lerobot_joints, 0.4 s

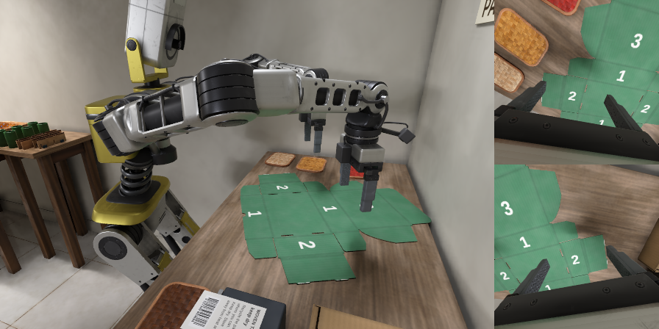R joints 112 31 -117 71 113 -82 27, 548 -219 163, 0 0 -100, 11 -99 0, 107. L joints 109 27 -107 81 108 -84 57, 509 128 164, 0 0 -100, 11 -99 0, 110. Torso joints 359. Base. Camera 351 -780 465, -7 92 -38, 100 6 -3
{"right_j1.pos": 111.9, "right_j2.pos": 31.4, "right_j3.pos": -117.2, "right_j4.pos": 70.6, "right_j5.pos": 112.9, "right_j6.pos": -82.1, "right_j7.pos": 26.9, "right_grip.pos": 98, "left_j1.pos": 108.6, "left_j2.pos": 26.8, "left_j3.pos": -107.3, "left_j4.pos": 81.0, "left_j5.pos": 107.6, "left_j6.pos": -84.2, "left_j7.pos": 57.3, "left_grip.pos": 100, "t1.pos": 358.6, "forward.pos": 0.0, "left.pos": 0.0, "turn_left.pos": 0.0}

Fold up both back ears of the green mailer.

{"right_j1.pos": 102.7, "right_j2.pos": 30.7, "right_j3.pos": -118.4, "right_j4.pos": 70.0, "right_j5.pos": 110.9, "right_j6.pos": -72.7, "right_j7.pos": 25.8, "right_grip.pos": 45, "left_j1.pos": 100.5, "left_j2.pos": 30.2, "left_j3.pos": -110.6, "left_j4.pos": 84.4, "left_j5.pos": 102.6, "left_j6.pos": -73.3, "left_j7.pos": 58.2, "left_grip.pos": 45, "t1.pos": 359.0, "forward.pos": -0.1, "left.pos": 0.1, "turn_left.pos": 0.0}
